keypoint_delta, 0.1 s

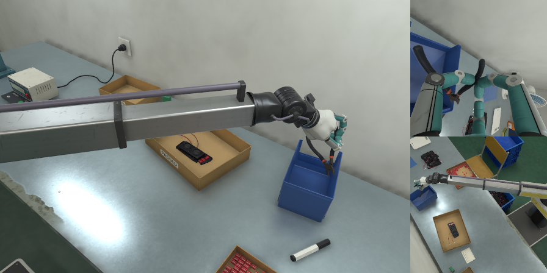R 411 535 683, 78 58 24, 57 -50 -66, 4, tips 0 -16 133, 5 4 131, -6 4 131. Camera 1546, 2 62 78, 100 -3 0

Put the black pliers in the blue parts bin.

R500515500503498497498503503t500521481i494484490m507486490
